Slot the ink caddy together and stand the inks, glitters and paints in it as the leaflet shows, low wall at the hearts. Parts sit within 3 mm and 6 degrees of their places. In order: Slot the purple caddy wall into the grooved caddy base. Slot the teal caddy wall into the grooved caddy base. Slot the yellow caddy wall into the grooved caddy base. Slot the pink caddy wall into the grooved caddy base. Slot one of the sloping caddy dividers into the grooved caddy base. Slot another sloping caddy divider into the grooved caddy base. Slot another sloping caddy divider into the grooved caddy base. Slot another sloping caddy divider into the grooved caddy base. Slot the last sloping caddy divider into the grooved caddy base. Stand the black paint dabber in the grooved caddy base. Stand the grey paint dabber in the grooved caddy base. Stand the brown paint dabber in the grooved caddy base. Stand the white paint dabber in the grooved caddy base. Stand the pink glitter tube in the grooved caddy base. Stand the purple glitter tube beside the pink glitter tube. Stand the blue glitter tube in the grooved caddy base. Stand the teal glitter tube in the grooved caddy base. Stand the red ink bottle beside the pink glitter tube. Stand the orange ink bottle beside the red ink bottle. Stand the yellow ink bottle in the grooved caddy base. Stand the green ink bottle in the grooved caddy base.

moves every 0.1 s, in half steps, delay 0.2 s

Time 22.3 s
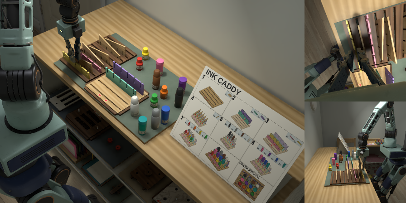C546 R430759568500600502573499569014e411623512

R500526500500500500500
R498522499
R500510500
hold
hold
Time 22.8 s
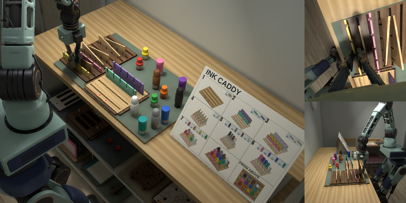C546 R430765568500600501573499569014e412626516

R500500500500500500486
hold
hold
hold
hold
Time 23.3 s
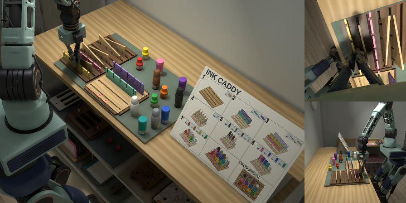C546 R430765568500600501573499569005e412626516

hold
R500474500
R503446499
R513424488
R528420476
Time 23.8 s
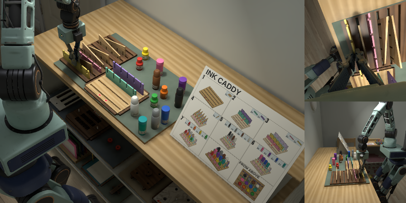C546 R431759568500600502573499569004e412623512

R546432462499500502500
R562454449
R571474441501500503500e524478460
R575488438
R575496438
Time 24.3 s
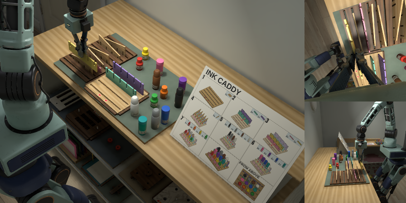C546 R444743556498600503572499569004e417613497

R575500438500500500500
R575508436
R574518440502500501500
R565538447
R556556455500500500500
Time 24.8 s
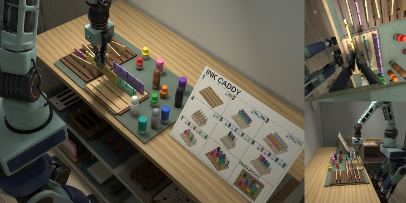C546 R465745539497600504572499569004e426611492

R534560472500500500500
R516552487
R504532495
hold
hold
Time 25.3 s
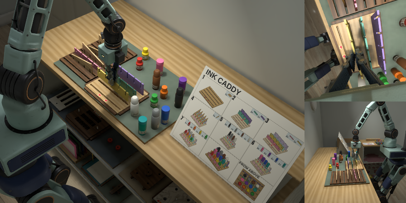C546 R474758532497600504572499569004e436617498

hold
R498504499
R499510497500502500500
R501512498
R500512500
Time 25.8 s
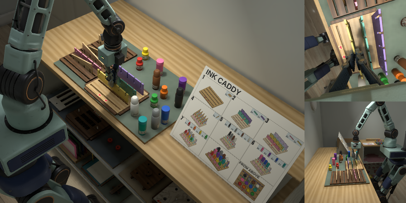C546 R473759532497600504573499569004e436617498

R500510500
R501508498
R501506498e495504509
R501504498499500497500e489504511
R499506502496500494500e489504513
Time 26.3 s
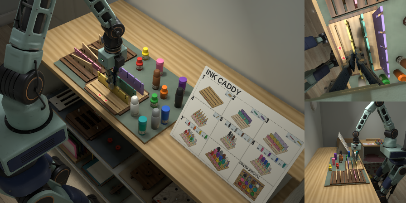C546 R474762532497600504573499568004e437618500

R499506502494500493500e487506517
R499504502
hold
hold
hold
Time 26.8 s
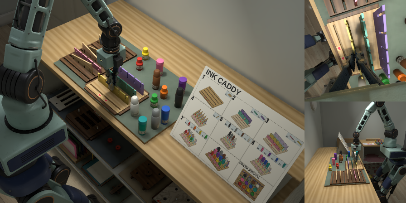C546 R473763532501600501573499568004e435619503

hold
R498502499
hold
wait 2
R500500500500500500510
R500500500500500500508
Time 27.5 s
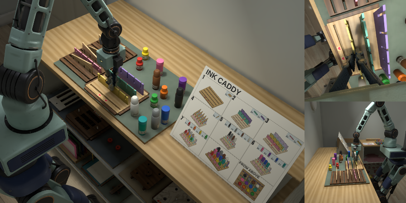C546 R473763532501600502573498569004e435619503

hold
hold
R500482500
R499450502
R487430517
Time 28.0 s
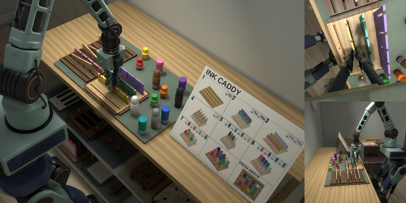C546 R473762532501600502573498568014e434618502

R471432543
R455452568
R444476586
R440492591e466518539
R438496592499500502500e467522543
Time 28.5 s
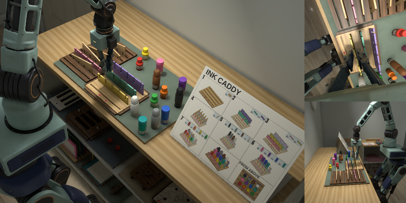C546 R464747546501600502573498569014e424614498

R436496591
R438496590
R442510587
R446532582
R460550560
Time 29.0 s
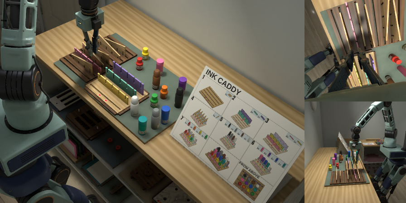C546 R447747571500600501573499569014e416621510

R481558527
R496548505e499524525
R503524499
hold
hold
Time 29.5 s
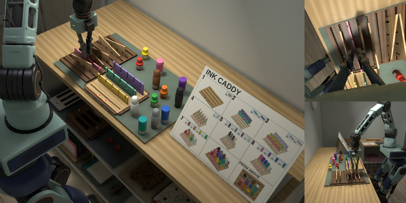C546 R441759579500600501573500569014e414629519

hold
hold
R500522500500498500500
R500544500
R500542500
R502524501
